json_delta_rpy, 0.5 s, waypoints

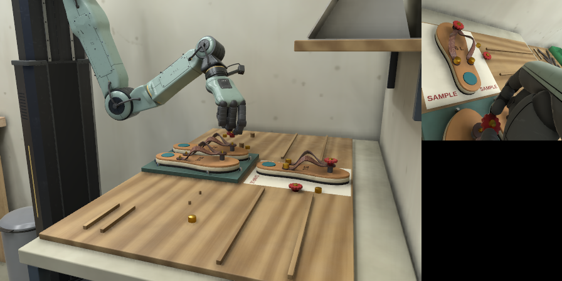R 594 134 98, 0 0 -100, 87 -50 0, 13, tips 22 34 129, 23 77 131, 8 54 76, -13 51 67. Base. Camera 1212 -689 343, -63 74 -25, 76 65 0

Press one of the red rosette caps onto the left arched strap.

{"arm": {"position": {"x": 0.3, "y": 1.5, "z": -19.2}, "rotation": {"roll": 0.4, "pitch": 0.3, "yaw": 0.0}, "grip": 0.00, "thumb": {"thumb_x": 0.0, "thumb_y": 5.2, "thumb_z": -2.3}, "index": {"index_x": 1.0, "index_y": -6.1, "index_z": -2.4}, "middle": {"middle_x": 0.0, "middle_y": 0.1, "middle_z": 0.0}, "ring": {"ring_x": 0.0, "ring_y": -0.3, "ring_z": 0.3}}}
